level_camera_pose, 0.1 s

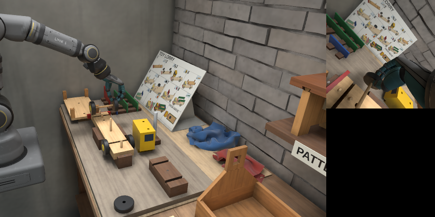R -172 422 1014, -3 100 -4, 90 4 44, 11, tips 13 27 104, 18 51 105, 4 52 105. Camera 576, 2 41 91, 100 -6 0
R457606503497600496590504544011t500500500i500500500m500500500

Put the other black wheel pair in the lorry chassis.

R453611509497600498589504545000t502514496i499493498m500496498
